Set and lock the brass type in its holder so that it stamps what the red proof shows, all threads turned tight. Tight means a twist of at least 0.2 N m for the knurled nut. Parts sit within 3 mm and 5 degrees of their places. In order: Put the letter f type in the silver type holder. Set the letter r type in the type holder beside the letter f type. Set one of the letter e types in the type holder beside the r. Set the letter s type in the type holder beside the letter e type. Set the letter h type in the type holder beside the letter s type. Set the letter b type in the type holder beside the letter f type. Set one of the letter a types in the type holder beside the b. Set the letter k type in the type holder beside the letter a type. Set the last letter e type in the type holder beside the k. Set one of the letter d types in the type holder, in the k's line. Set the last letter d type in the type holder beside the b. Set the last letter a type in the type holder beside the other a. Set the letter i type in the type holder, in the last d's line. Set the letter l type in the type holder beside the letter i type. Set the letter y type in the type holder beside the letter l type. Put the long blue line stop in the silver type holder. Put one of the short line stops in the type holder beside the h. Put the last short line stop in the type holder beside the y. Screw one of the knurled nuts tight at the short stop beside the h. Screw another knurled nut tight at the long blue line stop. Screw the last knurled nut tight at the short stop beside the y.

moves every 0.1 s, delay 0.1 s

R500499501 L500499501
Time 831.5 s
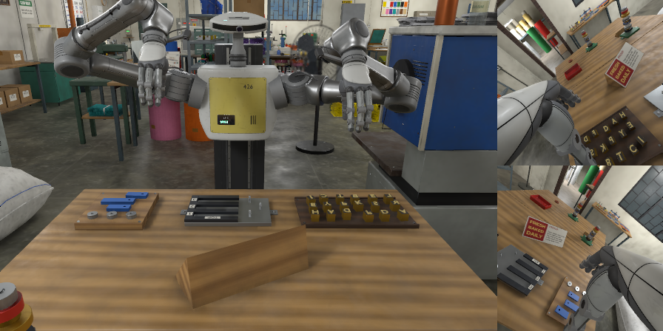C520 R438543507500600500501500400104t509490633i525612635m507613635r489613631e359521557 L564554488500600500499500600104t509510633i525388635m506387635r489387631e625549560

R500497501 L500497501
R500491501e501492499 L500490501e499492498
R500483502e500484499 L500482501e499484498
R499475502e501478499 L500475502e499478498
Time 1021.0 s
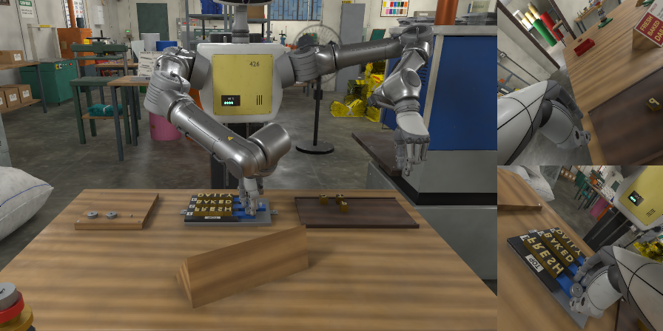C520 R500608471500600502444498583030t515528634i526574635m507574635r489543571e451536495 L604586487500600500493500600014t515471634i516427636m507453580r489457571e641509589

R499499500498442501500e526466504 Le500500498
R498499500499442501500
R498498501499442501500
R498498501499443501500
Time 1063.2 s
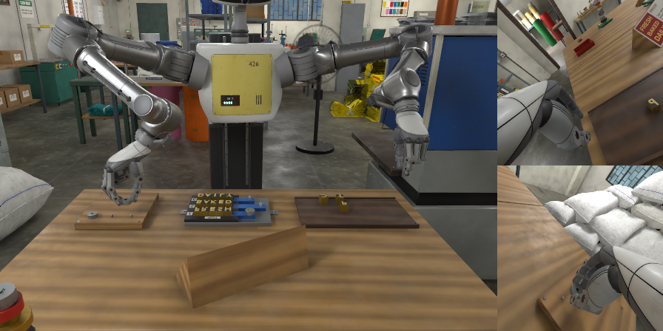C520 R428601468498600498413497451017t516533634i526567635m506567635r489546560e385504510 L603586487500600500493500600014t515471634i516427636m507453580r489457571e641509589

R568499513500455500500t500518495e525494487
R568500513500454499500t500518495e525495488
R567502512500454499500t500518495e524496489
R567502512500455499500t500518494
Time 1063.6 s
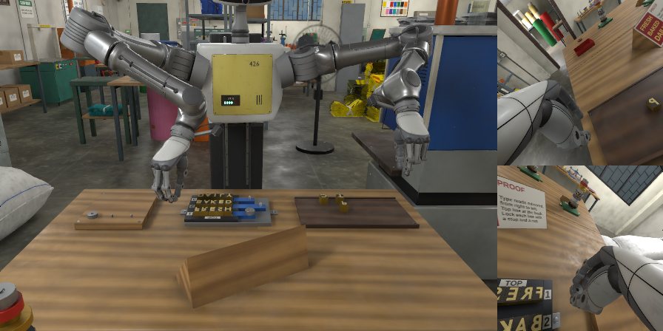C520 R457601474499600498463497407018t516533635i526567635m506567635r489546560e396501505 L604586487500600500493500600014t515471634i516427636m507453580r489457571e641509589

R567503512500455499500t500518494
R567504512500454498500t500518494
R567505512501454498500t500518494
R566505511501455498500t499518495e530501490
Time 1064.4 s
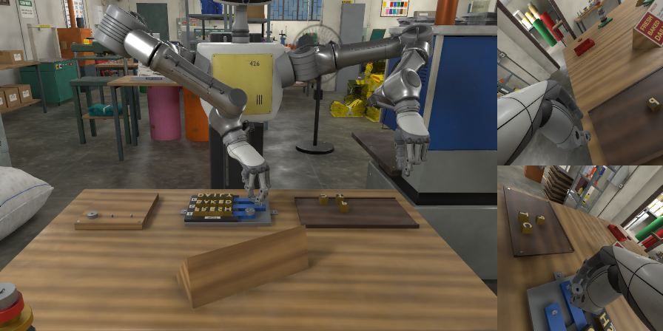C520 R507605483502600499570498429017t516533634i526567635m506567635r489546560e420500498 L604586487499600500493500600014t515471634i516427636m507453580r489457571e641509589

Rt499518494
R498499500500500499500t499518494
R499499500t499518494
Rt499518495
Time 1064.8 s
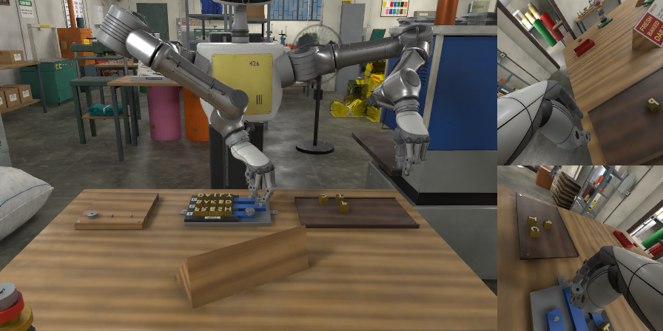C520 R507605482502600499570498429017t516533634i526567635m506567635r489546560e420501498 L604586487500600500493500600014t515471634i516427636m507453580r489457571e641509589

R500501500502500499500t499517495
R499503499503500499500t498517495
R499503499502500499500t498518494m501492497
R500502500t498518494
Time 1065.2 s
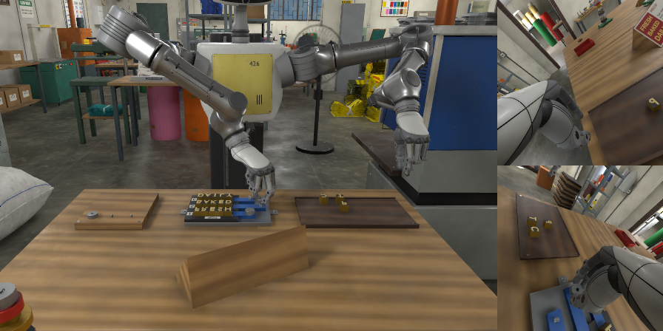C520 R507606482503600502571499429018t516533634i526567635m506567635r489546560e420501498 L604586487500600500493500600014t515471634i516427636m507453580r489457571e641509589

R499501501t498518494m500492497
R498500501t498518494
R498500501t498518494
R499500502t498518494
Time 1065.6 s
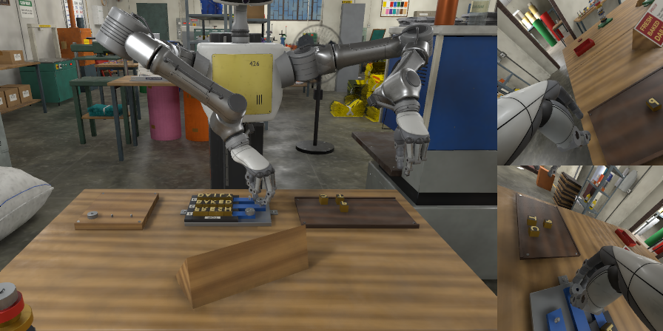C520 R507607482503600502570499429018t516533634i526567635m507567635r489546560e420502498 L604586487500600500493500600014t515471634i516427636m507453580r489457571e641509589

R499501502t498518494
R499502501t498518494
R499503500t498517494
R499503500t498517494
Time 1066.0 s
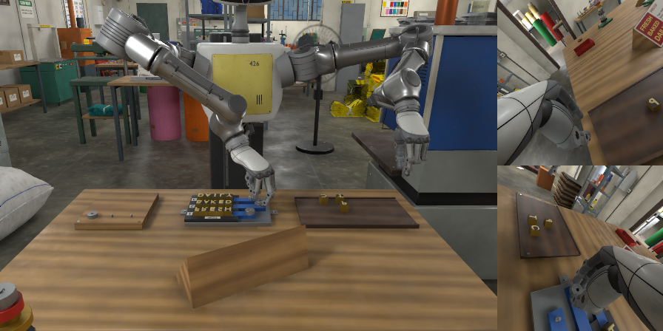C520 R507608482503600502570499429018t516533634i526567635m507567635r489546560e420503498 L604586487500600500493500600014t515471634i516427636m507453580r489457571e641509589

Rt498518495
Rt498518495
Rt498518495
Rt498518494
R499499501500502500500t497518494
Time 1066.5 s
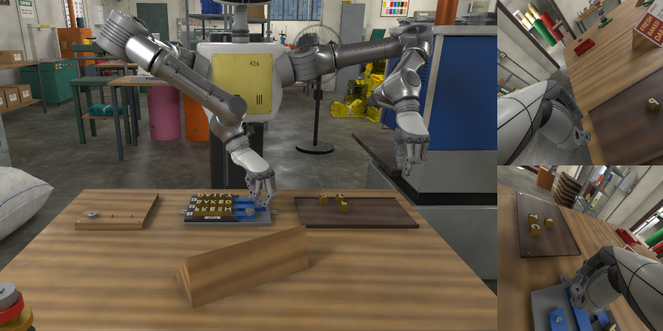C520 R507609482504600502571499429018t516533634i526567635m507566635r489546560e420504498 L604586487500600500493500600014t515471634i516427636m507453580r489457571e641509589

R499499501500512500500t497518495
R499499501500525500500t497517495
R499500501500541500500t497517495e523515494
R499500501500553500500t497517495m500493497
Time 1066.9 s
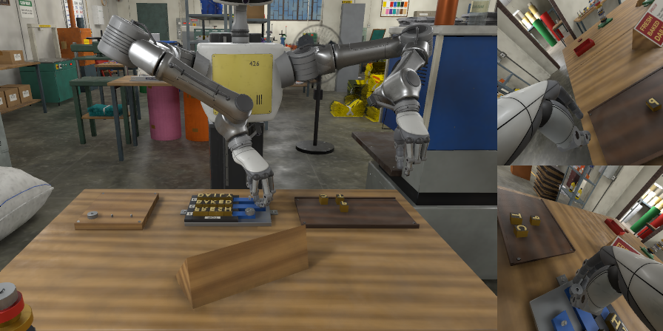C520 R507609482505600501532500405018t516532634i526566635m507566635r489546560e423508496 L604586487500600500493500600014t515471634i516427636m507453580r489457571e641509589

R500499501499558501500t497517495i499492498
R500500500499560501500t497517495
R500500500500560501500t497518495
R500499501500560501500t497518495m500494498
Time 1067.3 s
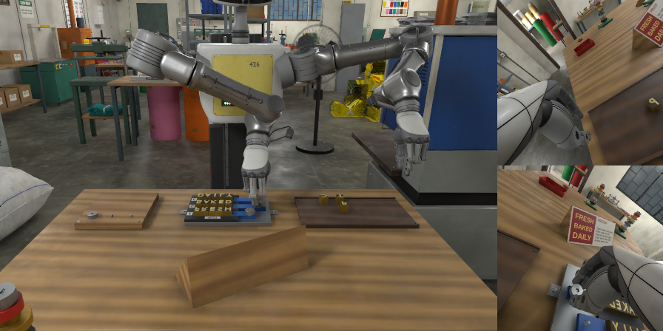C520 R507608482504600498448500415018t515531635i526565635m507566635r489546560e442516495 L604586487500600500493500600014t515471634i516427636m507453580r489457571e641509589

R499500501500560501500t497518494e538525502
R499500500500560501500t497519494e537513505
R499500500500560500500t497518495i498494498e536501507
R500500500500560500500t497518495e527505506
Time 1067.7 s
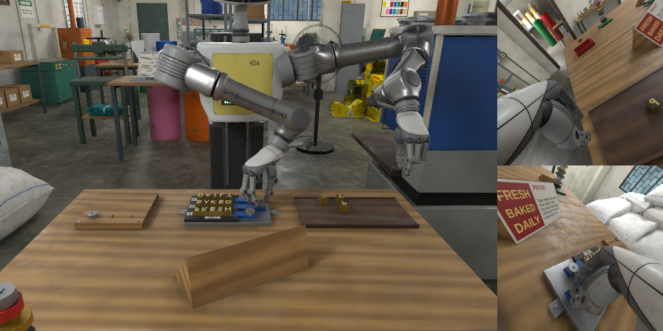C520 R507609482500600496403499475018t515531635i526565635m507566635r489546560e457522496 L604586487500600500493500600014t515471634i516427636m507453580r489457571e641509589

R500499499500560500500t497518495e518509504 Le499498497
R499500499500560499500t497518495
R499500499500560499500t497518495
R499500498500560499500t497518494
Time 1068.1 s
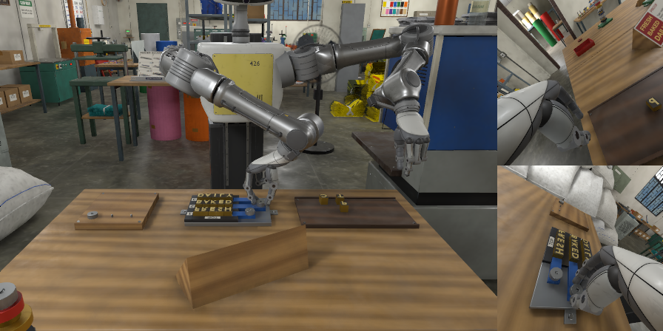C520 R508609482496600497419499558018t515532635i525566636m507566635r489546560e459529497 L604586487500600500493500600014t515471634i516427636m507453580r489457571e641508589

R498500499500560499500t497517494e475522495
R498500499500560499500t497517495
R498500499500560499500t497517495i499492497
R498500499499560499500t497517495
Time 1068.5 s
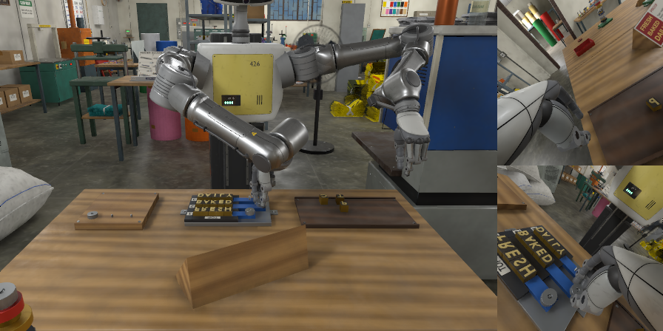C520 R508609482495600501492499600018t516532634i526566636m507567635r489546560e445536494 L604586487499600500493500600014t515471634i516427636m507453580r489457571e641508589

R497500499499561499500t497517495
R497500499499561498500t497517495m499492497e438501502
R497500499500561498500t497517495
R497500500500561498500t497517495
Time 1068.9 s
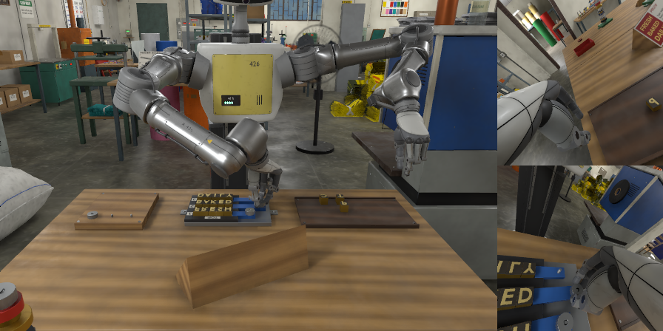C520 R508609482496600504579500561018t516533634i526566635m507567635r489546560e420536495 L604586487499600500493500600014t515471634i516427636m507453580r489457571e641509589

R497500500499561498500t497516495
R498499500499556498500t497516495
R498499500500536498500t497516495
R498499500500514498500t496516495
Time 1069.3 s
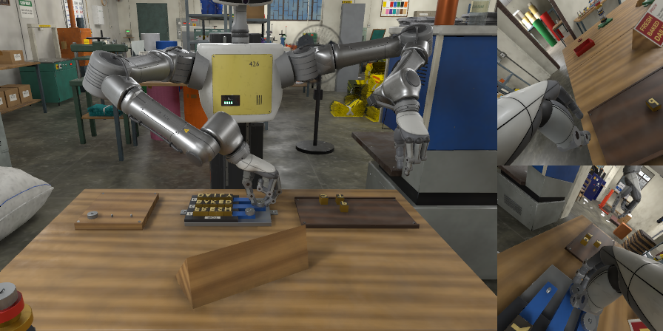C520 R507609482500600505600500502018t516533634i526567635m507567635r489546560e407525497 L604586487499600500493500600014t515471634i516427636m507453580r489457571e641509589

Rt496516495
Rt496516495
Rt497512497i499494499m500494498
Rt499504499i500498499m500498499
R499499501499497500500t500499500i500500499m500501500
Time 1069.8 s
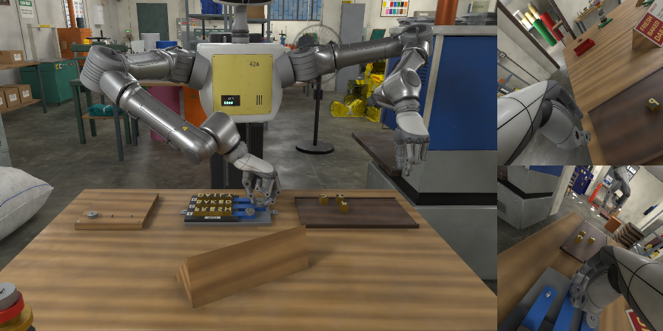C520 R507609482501600505600499500019t516533634i526567636m507567636r489546560e406524498 L604586487500600500493500600014t515471634i516427636m507453580r489457571e641509589

R498499501497477499500i500501500
R498498501496455498500t500499500
R498499501498444498500t500499500i500501500m500501500
R499499501499442499500t499497500i499502500m500502500
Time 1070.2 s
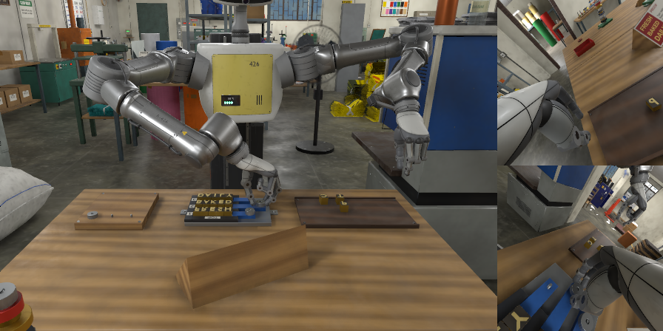C520 R507608482502600501586498552022t515531634i527570636m506570636r489546560e411536496 L604586487500600500493500600014t515471634i516427636m507453580r489457571e641509589

R500499501500442500500t499496500i499504499m500505499r500499503
R500498500500443501500m500505499r500499506
R500499501499443501500i500502500m500503500r500499506
R500498501499442501500m501500500r500499506
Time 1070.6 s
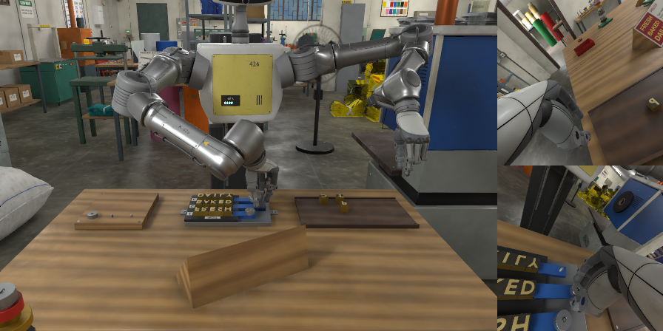C520 R507608482502600502519497598031t515528634i526574635m506575635r489545565e434538494 L604586487500600500493500600014t515471634i516427636m507453580r489457571e641508589

R500499501499442502500m500499500r500499505
R500499501499442502500m500499500r500499504
R500499501498442501500
R500498500498443501500e536476507
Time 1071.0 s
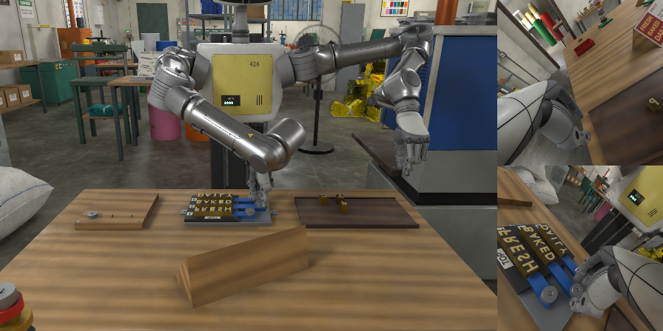C520 R508609482500600503447498585030t515527634i526574635m507574635r489544571e454533496 L604586487500600500493500600014t515471634i516427636m507453580r489457571e641508589

R499498501498442501500
R499499501498442501500
R499499501499442501500
R499499500499442501500
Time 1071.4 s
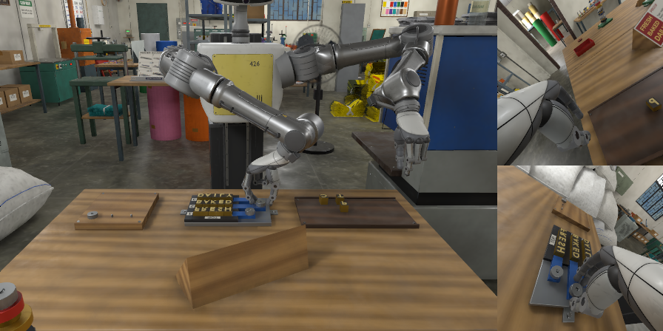C520 R508609482499600501401499517030t515527634i526574635m507574635r489544571e461522498 L604586487499600500493500600014t515471634i516427636m507453580r489457571e641508589

R498499501499442500500
R498498502499443500500
R498498501499443500500
R499499502500443500500
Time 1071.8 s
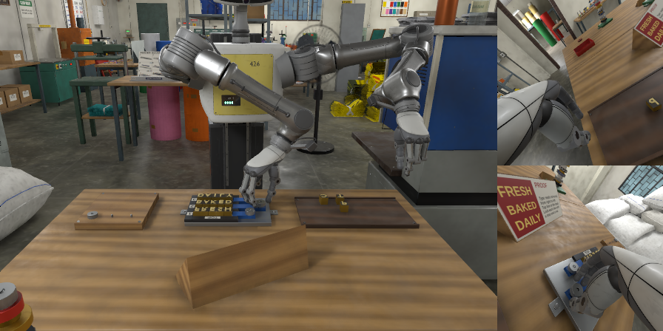C520 R508608482498600499422498437030t515527634i526574635m507574635r489544571e457509498 L604586487499600500493500600014t515471634i516427636m507453580r489457571e641508589

R498499502500443500500
R498498501500443499500e467477501
R498498501500443499500
R498498502500443499500
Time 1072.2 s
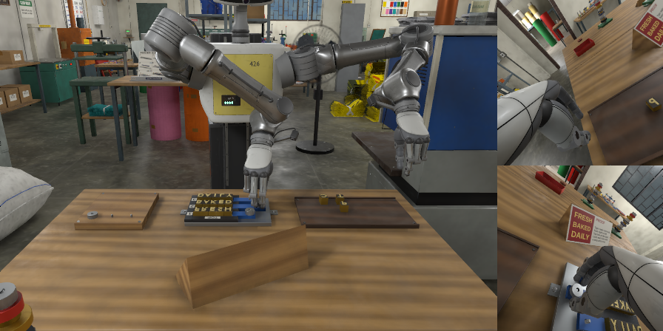C520 R508608482499600498496498400030t515527634i526574635m507574635r489544571e443499498 L604586487499600500493500600014t515471634i516427636m507453580r489457571e641509589

R497499501500444499500e460486503
R497499500500448499500
R498499500501466499500
R498499500
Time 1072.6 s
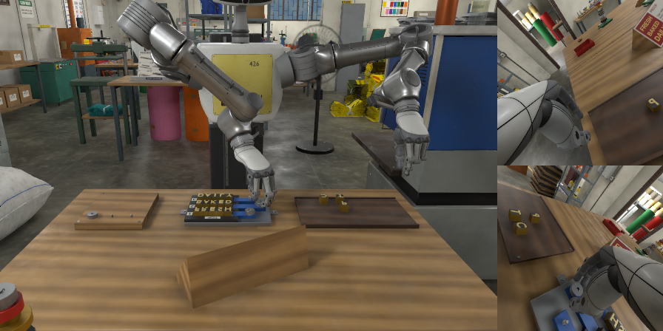C520 R507608483501600498570498429030t515527634i526574635m507574635r489544571e432493500 L603586487500600500493500600014t515471634i516427636m507453580r489457571e641508589

hold
R499499500500501499500
hold
hold
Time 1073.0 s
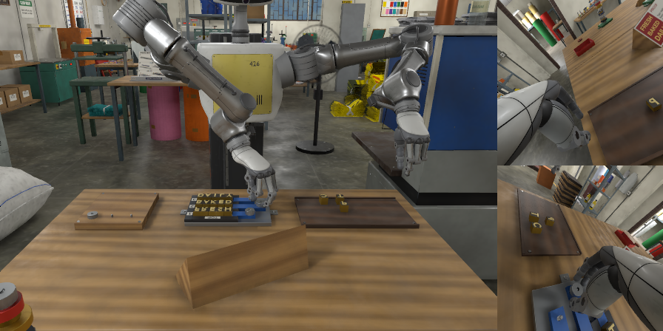C520 R507608483502600499571498429030t515527634i526574635m507574635r489544571e431493500 L604586487499600500493500600014t515471634i516427636m507453580r489457571e641508589

R499500501t500502500i500498500m500498500
R499501501t501505500i500495500m500495500
Rt501505500i500495500
Rt501505500i500495500m500495500
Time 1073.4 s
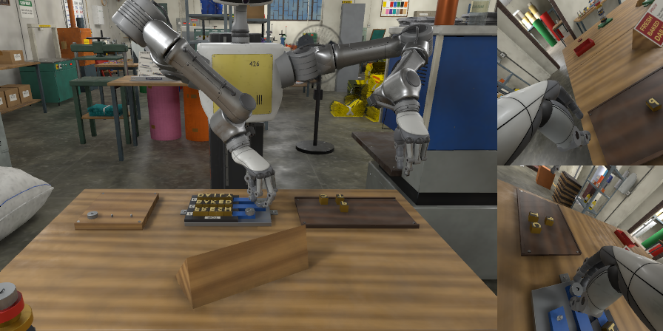C520 R507609483502600499571498429022t515532634i526570636m507570635r489544571e430494500 L604586487499600500493500600014t515471634i516427636m507453580r489457571e641508589

Rt501504500i500499500m500499500
R499499501500502500500t500502499i499498499m500499499
R499500501500512500500t501509497i499494498m500495498r500500498
R500500501500525500500t501515495i498491497m500492497r500500497
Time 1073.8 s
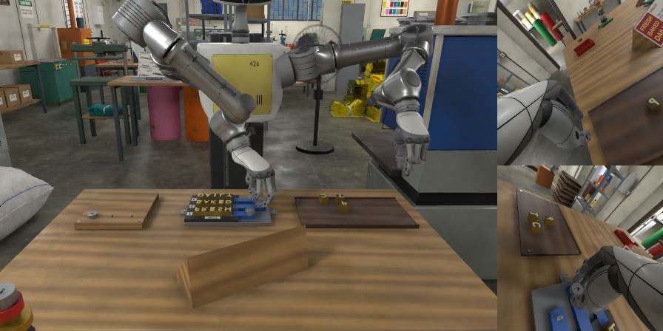C520 R507609482502600499568498427021t516533634i526569635m507569635r489544571e431495499 L604586487500600500493500600014t515471634i516427636m507453580r489457571e641508589

R500499501500541500500t501518494i498490497m500491496r500500497e523514495
R500499501500553500500t501517495m499492497r500500497
R501499501499559501500t501517494r500500497
R500499500499560501500t501517495r500500497e547520499
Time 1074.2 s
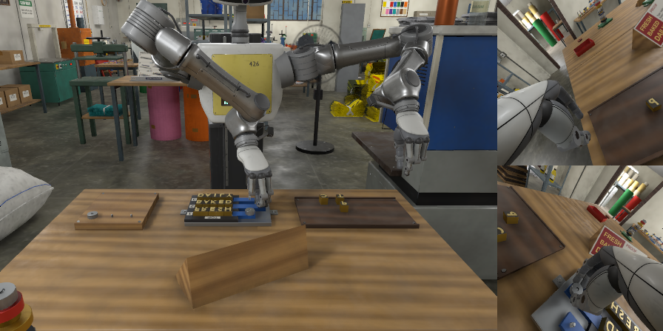C520 R508609483501600498501498400018t516534634i525568635m506567635r489544566e443501497 L604586487500600500493500600014t515471634i516427636m507453580r489457571e641508589

R500499500500560501500t501517495r500501497
R500499500500561500500t501517495r500501497
R500499500500561500500t501518495i499492498r500501497
R499499500500560501500t501518495
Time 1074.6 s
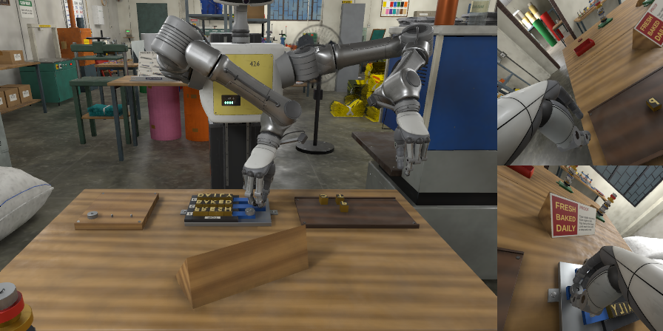C520 R508609482499600499431499428018t516533634i525568635m506567635r489545563e457512498 L604586487500600500493500600014t515471634i516427636m507453580r489457571e641508589

R499499499500560501500t501518494r500501498
R499499499500560500500t501517494
R498499499500560500500t501517494r499501499e508523501
R498499499500560500500t500517494i499491497
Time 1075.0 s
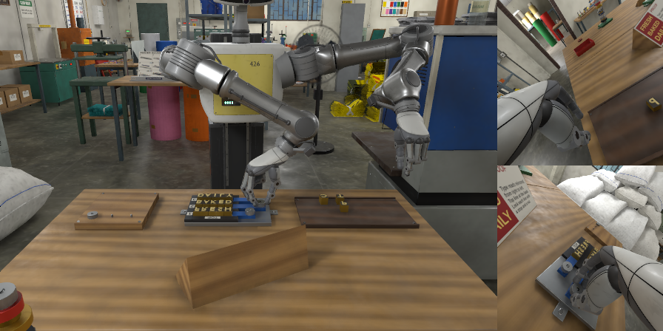C520 R508609482498600501400498507018t516534634i526568635m506567635r489546560e462523498 L604586487500600500493500600014t515471634i516427636m507453580r489457571e641509589

R498499499499560500500t500518494
R497499499500560500500t500517494
R497499500500561499500t500517494
R497499500500561499500t500517494
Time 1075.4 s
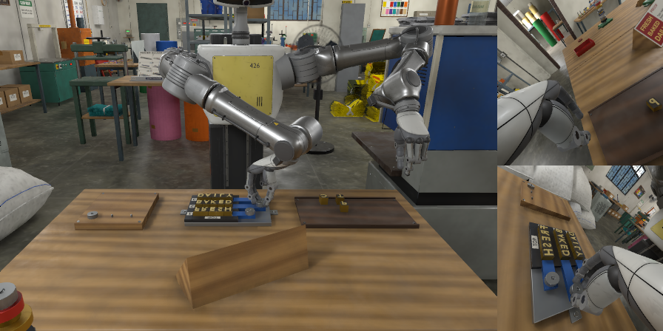C520 R508609482498600502451498587017t516534634i526567635m506567635r488546560e453533495 L604586487499600500493500600014t515471634i516427636m507453580r489457571e641509589

R497499500500560499500t500517495
R497499500500561499500t500517495e444507497
R497499501500561499500t500517495
R497499501500561499500t500518495
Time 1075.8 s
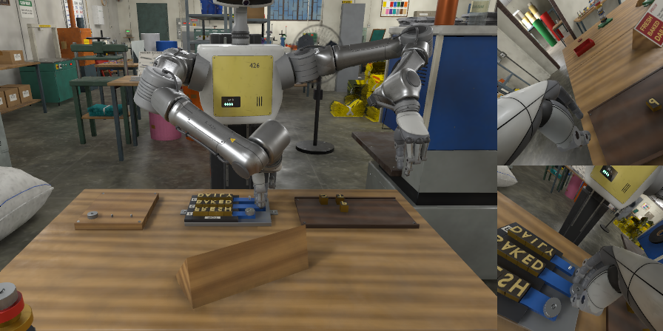C520 R508609482499600502525499597017t516534634i526567635m506567635r488546560e430536494 L604586487499600500493500600014t515471634i516427636m507453580r489457571e641508589

R497499501500561499500t500518495
R497498501500561499500t500518495
R497499502499561498500t500517494
R498499502499557498500t499517494
